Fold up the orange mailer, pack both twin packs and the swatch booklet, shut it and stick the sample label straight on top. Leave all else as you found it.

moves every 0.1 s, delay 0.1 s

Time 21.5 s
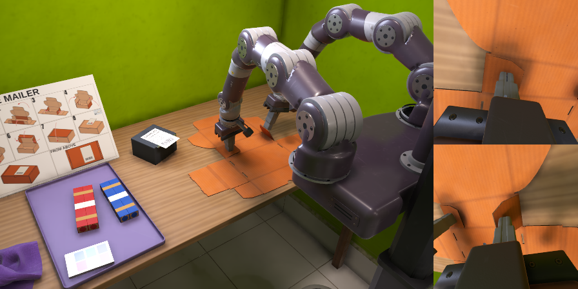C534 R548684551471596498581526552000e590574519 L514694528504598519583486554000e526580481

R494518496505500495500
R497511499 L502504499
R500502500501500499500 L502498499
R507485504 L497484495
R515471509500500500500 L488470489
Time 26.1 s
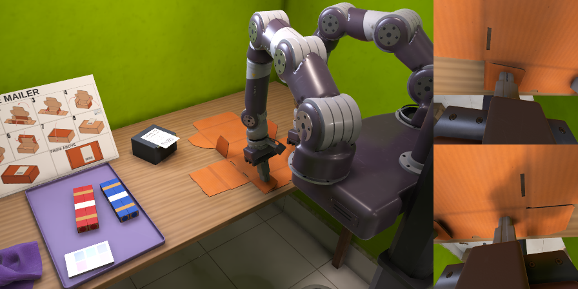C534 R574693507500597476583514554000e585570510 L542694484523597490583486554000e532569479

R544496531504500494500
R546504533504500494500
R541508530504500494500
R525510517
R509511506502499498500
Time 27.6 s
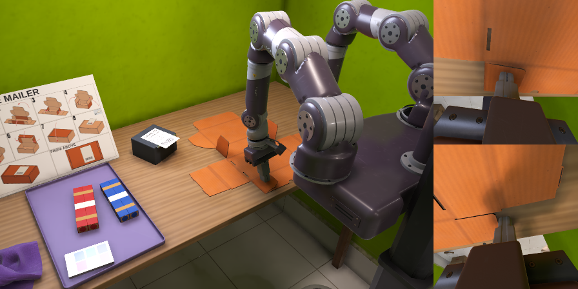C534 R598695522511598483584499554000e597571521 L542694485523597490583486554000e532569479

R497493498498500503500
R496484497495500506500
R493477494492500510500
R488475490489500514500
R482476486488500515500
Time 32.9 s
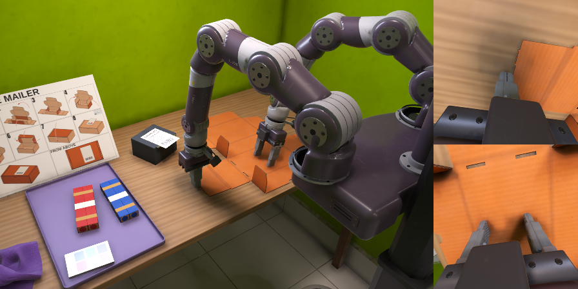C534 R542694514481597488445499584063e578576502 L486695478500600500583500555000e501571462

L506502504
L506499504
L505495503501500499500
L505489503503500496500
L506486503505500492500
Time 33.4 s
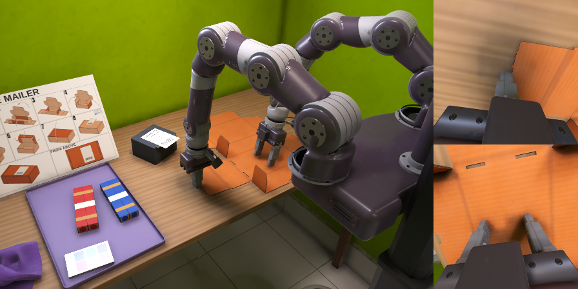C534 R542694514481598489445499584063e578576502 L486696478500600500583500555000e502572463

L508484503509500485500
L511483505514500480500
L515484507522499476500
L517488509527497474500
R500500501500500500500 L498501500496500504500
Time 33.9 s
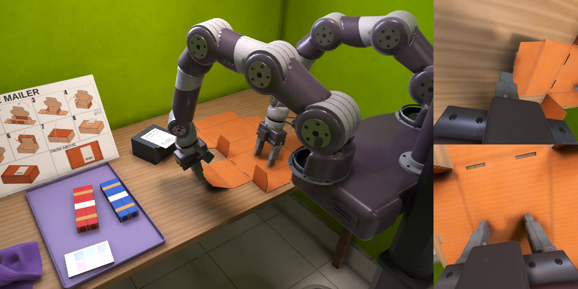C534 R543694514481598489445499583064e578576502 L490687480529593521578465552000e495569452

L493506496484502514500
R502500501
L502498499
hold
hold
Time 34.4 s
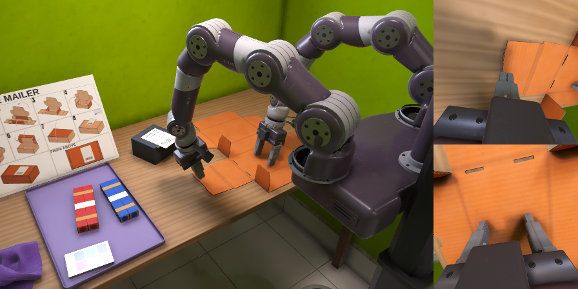C534 R543694514481598489445499583064e578575502 L489687481525595518579469553000e496568453

R501502499499501500500 L507495501511499490500
R501504499 L513491504521498482500
R501504498499500500500 L513496508522496484500
L515501511517495490500
L516489511509497496500
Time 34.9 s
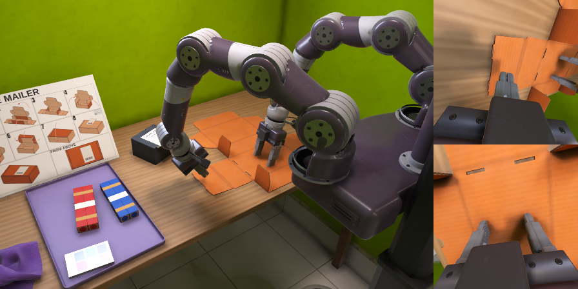C534 R542694514481598489445499584063e578576502 L493685482543582539569443545000e490573446

L517473511502499501500
L521466514498500504500
L525468518496500505500
L529474522496500505500
L532480523496500505500
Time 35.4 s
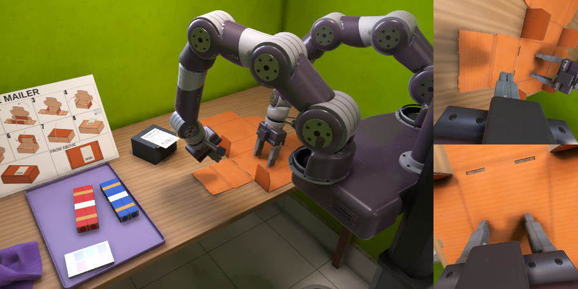C534 R542694514481598489445499584063e578576502 L504673489540581543568442545000e499561450

L534486524497500504500
L536492526497500503500
L536500526497501504500
L532503521496501505500
L514490497494500508500
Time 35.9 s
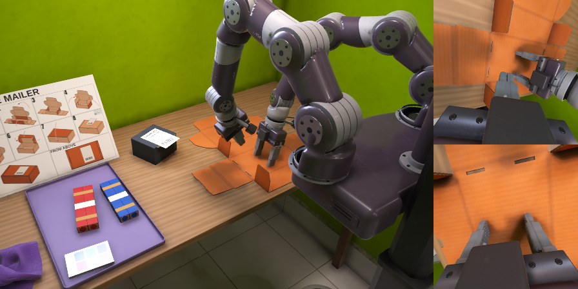C534 R542694514481597488445499584063e578576502 L523667502532587538573452548000e518551461

L498477473491500510527
L501479465486502507500
L511488469481504504500
L517495471479504502503
L521509469479503503500
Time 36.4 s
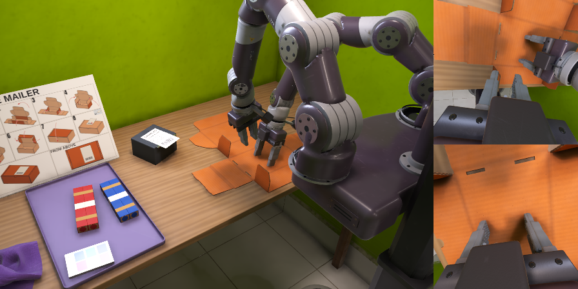C534 R542694514481598489445499584063e578576502 L528660491520597517580474553027e528539459

L525523466481502504500
L527533467485501503500
L526536469487501503500
L517523480492501502500
L506507493
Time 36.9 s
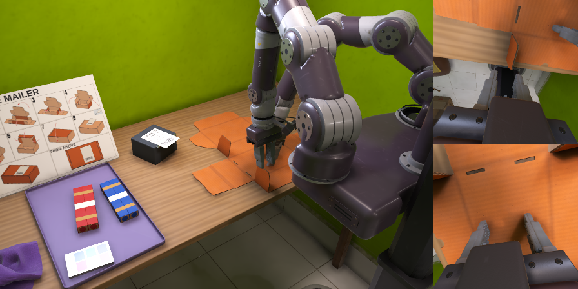C534 R542694514481597488445499584063e578576502 L540673473512598485583499555030e537547471

hold
hold
L500500500
hold
R501505499 L491500496501500501481
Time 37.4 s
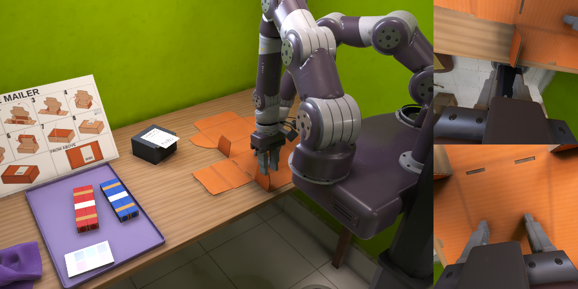C534 R542694514481597488445499584063e578576502 L542675471511598483584500555030e537549473

R501506499 L469500490504499503500
R501507499 L453502487506498504470
L448505489506499504500
L449508495505499504500
L449512502504500504500
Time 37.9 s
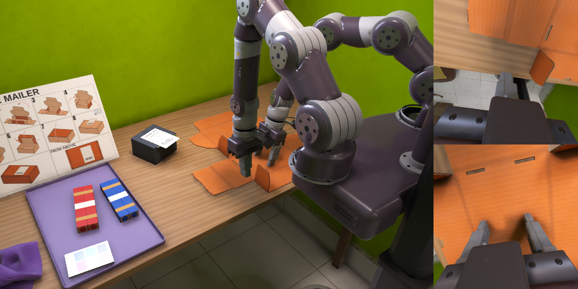C534 R542694514481598489445499584063e578576502 L521676468507599492583499556000e523549466

L449515506503500504500
L449515507503500504500
L448514508503500504500
L448515508503500504500
L458512506502500503500
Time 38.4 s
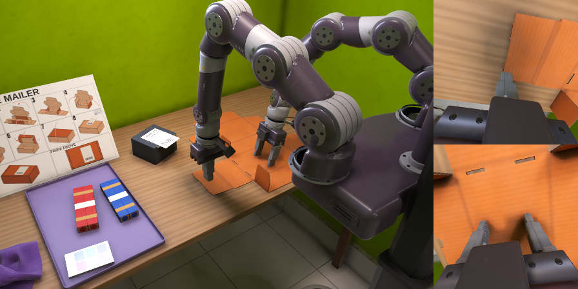C534 R542694514481598489445499584063e578576502 L493685473502600498583499556000e506558461

L479505503501500502500
hold
hold
L501500500
L500500500
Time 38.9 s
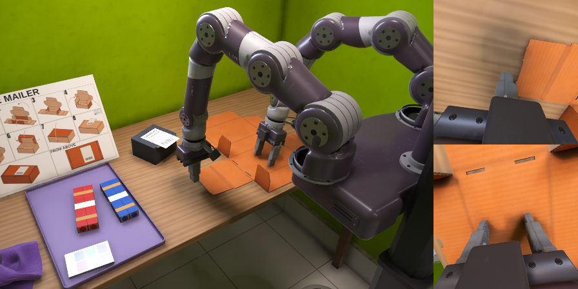C534 R542694514481598489445499584063e578576502 L484687475500600500583500556000e501563459

hold
L500500500
hold
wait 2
L507512506
L512524511500499500500
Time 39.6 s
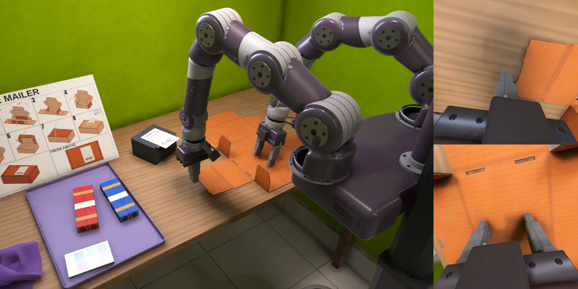C534 R542694514481598489445499584063e578576502 L484688475500600500583500556000e501564459

L509523508
L504516503
L503507502
L506501504
R501499500500500500500 L501502500500500500510
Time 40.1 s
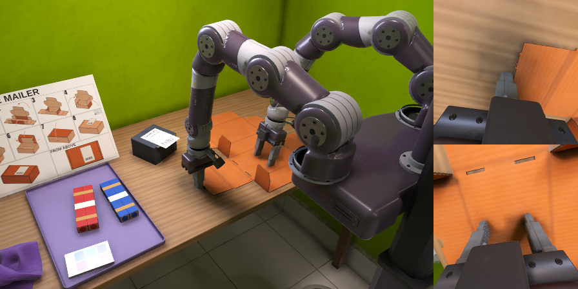C534 R542694514481598489445499584063e578576502 L488696478500600500582500557000e502571463

L500500500500500500505
R500500500
hold
hold
R501502499 L503499499
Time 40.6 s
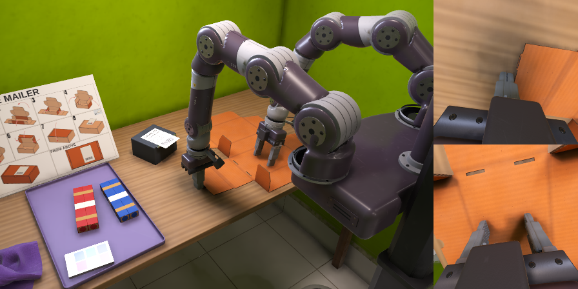C534 R542694514481598489445499584064e578576502 L488697478500600500582500557000e501572463

R501504499 L504499499
R501506499 L504499501
R501507499 L503499502
L502496502
L502493501501500499500
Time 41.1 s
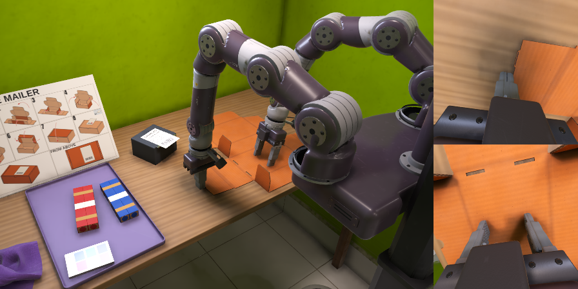C534 R542694514481598489445499584064e578576502 L489696478500600500582500557000e502571464

L502490501503500497500
L503488501505500493500
L506486503509500487500
L509484505514500481500
L512484507522499477500
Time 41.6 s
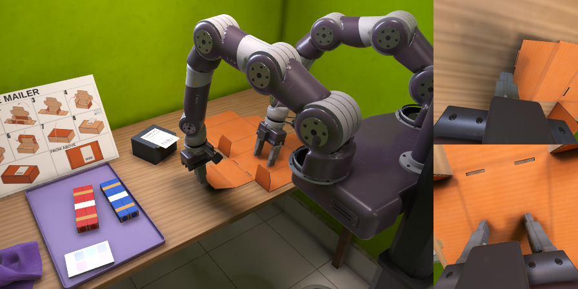C534 R542694514481598489445499584064e578576502 L491690479516598510580481556000e500567459

L514485509527497476500
L514486510526496482500
L513486511520495488500
L516480512510497494500
L517476512
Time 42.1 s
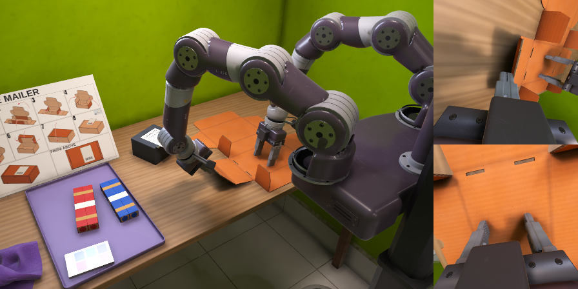C534 R542694514482598489445499584064e578576502 L497681484544576547563436544000e490571446

L512484508500500500500
L505495503
hold
hold
L514490511498500502500
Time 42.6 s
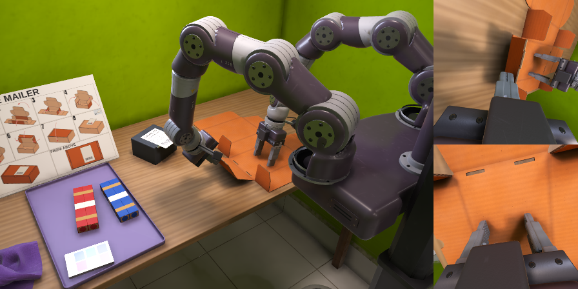C534 R542694514481598489445499584064e578576502 L501676486544576548563436544000e493565447

L526481521496500504500
R501507499 L532480525495500506500
L533485526495500506500
L533490526496500506500
L533495526496500505500
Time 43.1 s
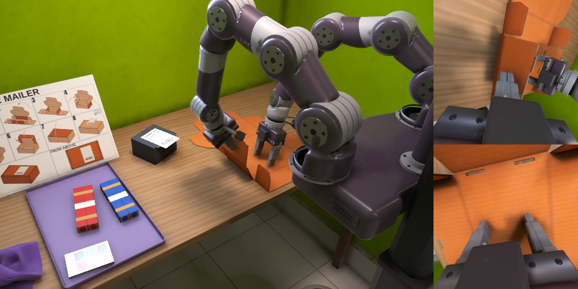C534 R542694514481598489445499584064e578576502 L516668497536583542569446548000e507554456

L534501526496500505500
L530503521496500505500
L513490498494501508500
L497476473491501510527
L501479466486502507500
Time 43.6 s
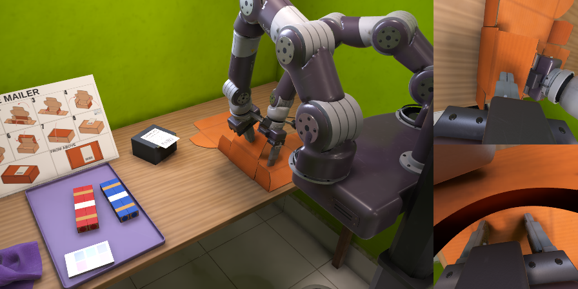C534 R542694514481598489445499584064e578576502 L529664502524591533576461553000e525548464

L512489470481503503500
L517494474480504501503
L520506472480503502500
L525520468481502503500
L529532466483502502500
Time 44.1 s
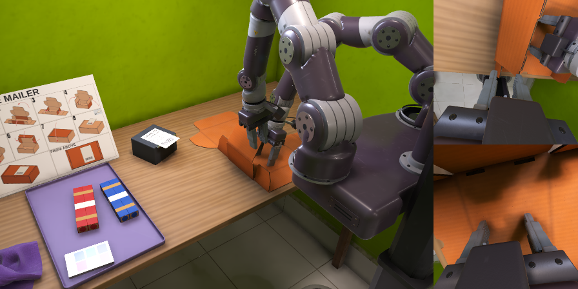C534 R542694514481598489445499584064e578576502 L536662485516599500581486557030e533538463

L528538469486501502500
L520528479491501502500
L508510491
hold
hold
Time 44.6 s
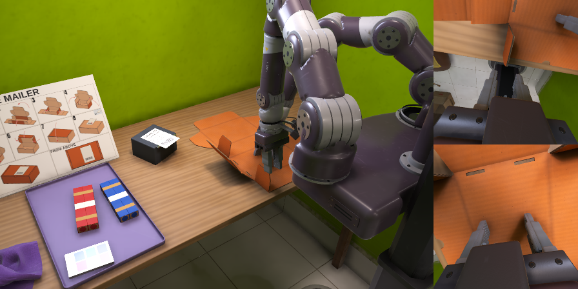C534 R542694514481598489445499584064e578576502 L545675473512598483582500557030e540549474

L500511499
L501523497
L500524498
L500519499
L500511500
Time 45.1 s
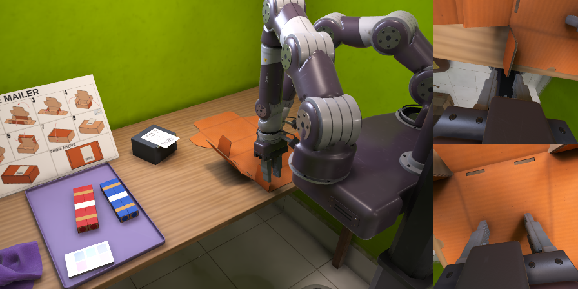C534 R542694514481598489445499584064e578576502 L545683473512598483582500557030e539556477

hold
hold
L500499500500500500497
hold
L500500500500500500497
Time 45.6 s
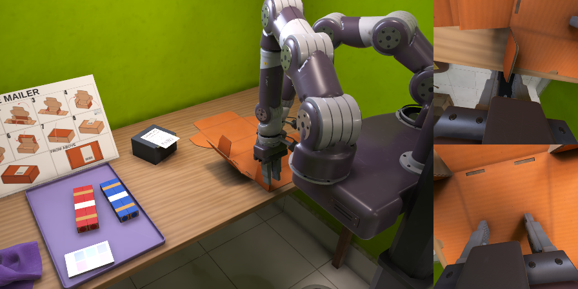C534 R542694514481598489445499584064e578576502 L545685473512598483582499557027e539559478

hold
L500499500500500500497
hold
L500500500500500500497
hold
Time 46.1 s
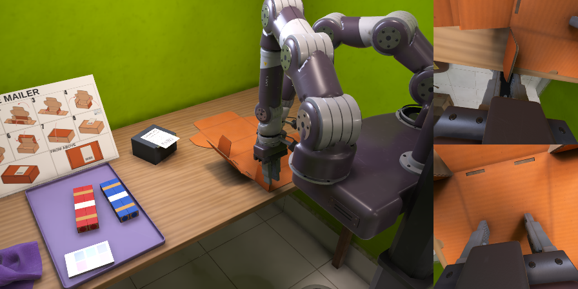C534 R542694514481598489445499584064e578576502 L545685473512598483582499557018e539559478

L500500500500500500497
hold
L500499500500500500497
hold
L500500500500500500497
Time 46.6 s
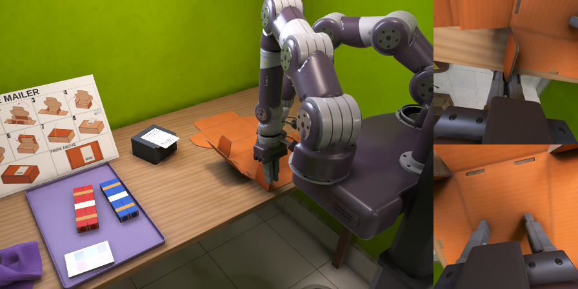C534 R542694514481598489445499584064e578576502 L545685473512598483582499557012e539559478

hold
L500500500500500500497
hold
L501500501500500500500
hold
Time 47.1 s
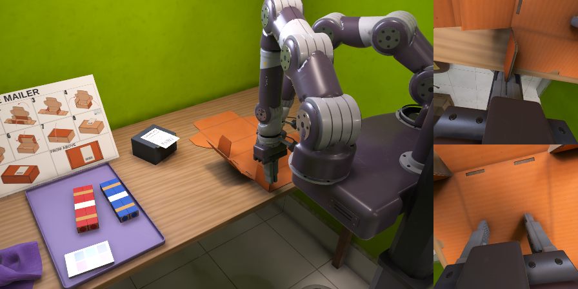C534 R542694514481598489445499584064e578576502 L545685472512598483582500557005e539559478

L500499501
L498496502500500499507
L495493503
L492490507500500499507
L490488512501500500507
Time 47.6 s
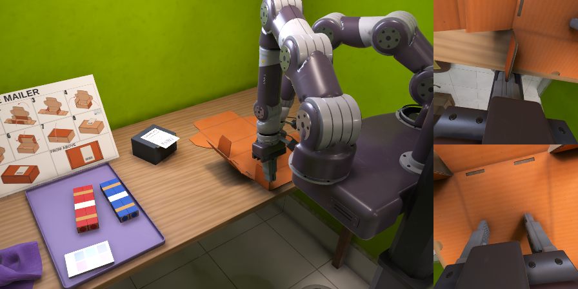C534 R542694514481598489445499584064e578576502 L543683473512598482582500557003e538558478

L490488515501499500507
L488488518
L486490520
L485492521
L485496522
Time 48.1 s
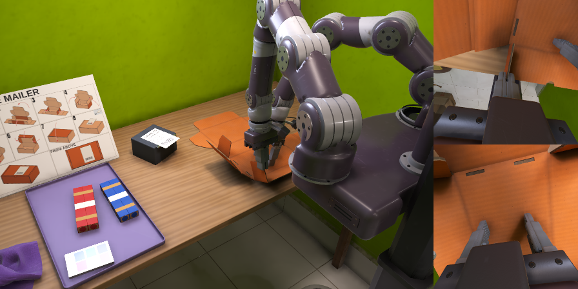C534 R542694514481598489445499584064e578576502 L537678481513597481582500557003e535554476

L485500522
L486503521
L486506520
L487509519
L489511516
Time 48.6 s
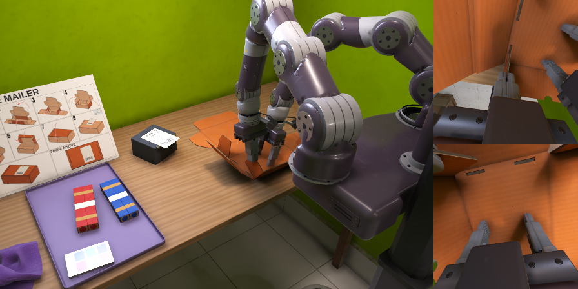C534 R542694514481598489445499584064e578576502 L530679491513597481582500557003e532557476

L491512513
L493511511
L496508507
L499505503501500500527
hold
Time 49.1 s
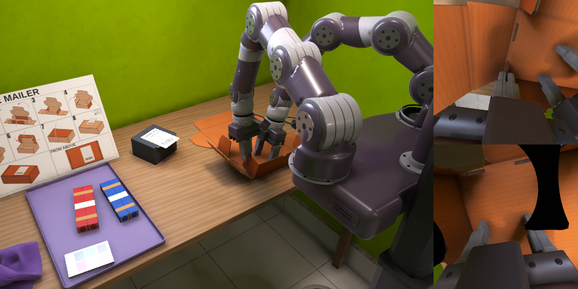C534 R542694514481598489445499584064e578576502 L527683497512598482582500557004e530564479

hold
hold
L499497502
L490487514
L479478527500500501500
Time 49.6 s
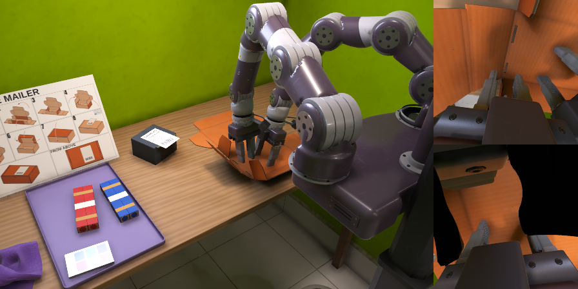C534 R542694514481598489445499584064e578576502 L526682498513598483582500557030e530564479

L474479533502500502500
L474484535505500504500
L473492537509500507500
L472498540512500509500
L472501540514499511500
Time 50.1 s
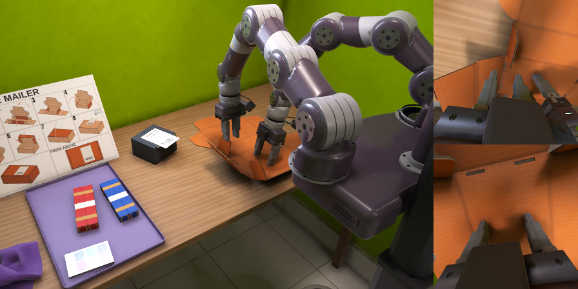C534 R542694514481598489445499584064e578576502 L513674518505600493583500556030e527565478

L474502538514499511500
L484502524509500507500
L495500508
hold
hold
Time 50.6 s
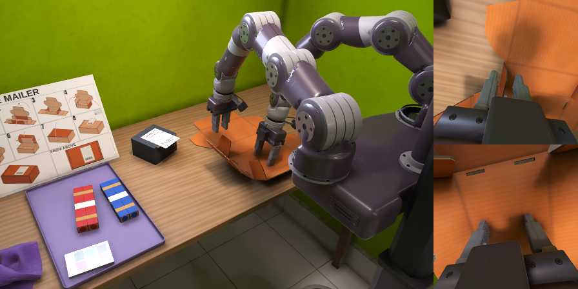C534 R542694514481598489445499584064e578576502 L505675531494599508582500557030e526570480

hold
hold
L502512502
L503523504
L502524503
L500519501
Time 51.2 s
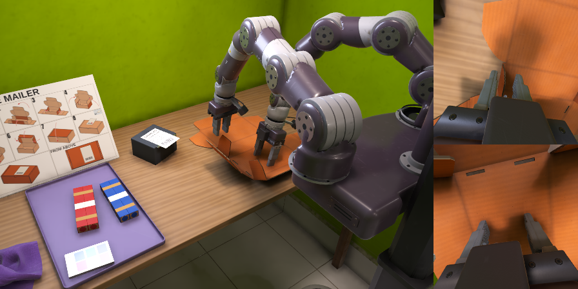C534 R542694514481598489445499584064e578576502 L505680532494599508582500557030e527574481

L500511500
hold
hold
L500499500500500500496
hold
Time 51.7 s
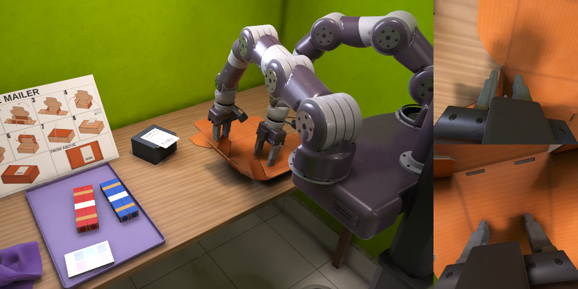C534 R542694514481598489445499584064e578576502 L506686532494599509582500557030e526579482

L500500500500500500496
L500500500500500500496
L500499500500500500496
L500499500500500500496
L501499499500500500496
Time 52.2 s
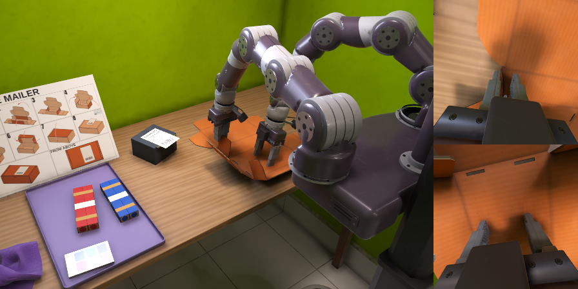C534 R542694514481598489445499584064e578576502 L505686533494599508582500557020e526579482

L501500499500500500496
L500500500500500500496
L500500500500500500496
L500499500500500500497
L500499500500500500497
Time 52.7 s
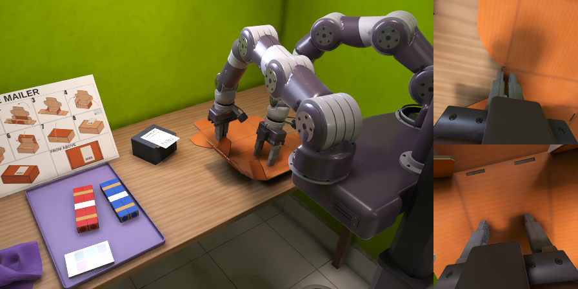C534 R542694514481598489445499584064e578576502 L505686532494599508582500557010e526579482

hold
L501500500500500500497
hold
L503500502501500499500
hold
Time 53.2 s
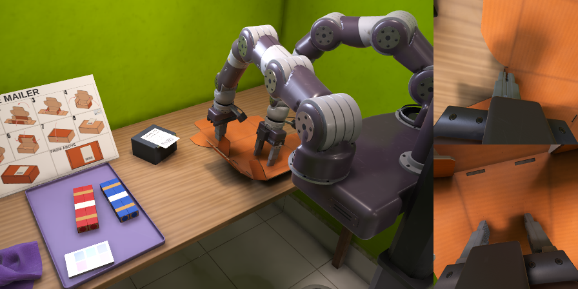C534 R542694514481598489445499584064e578576502 L505685532493599507582501557003e526579482

hold
L503500501501500499506
L503497498
L503493494502500498500
L505489490
L509487487500499499500
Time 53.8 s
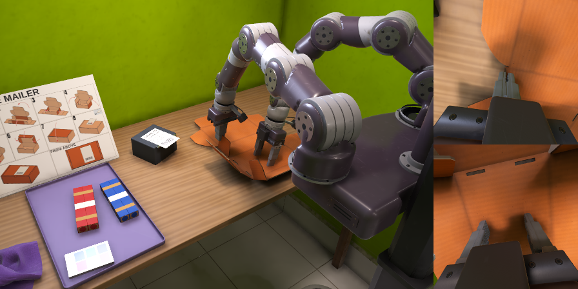C534 R542694514481598489445499584064e578576502 L505684531493599509583500556003e526576481

L512486485500499500500
L514487483500500500500
L515489481
L516492480499500499500
L517496480
